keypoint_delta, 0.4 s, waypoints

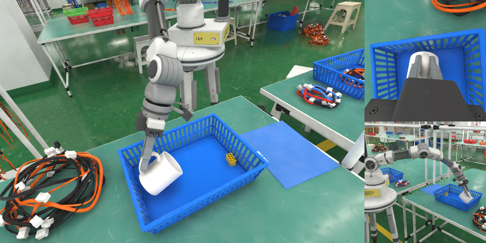R -134 396 316, -34 87 -35, -28 26 92, 14. Camera 510, -5 64 77, 100 8 0

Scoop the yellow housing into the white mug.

R595516518459476497465469470
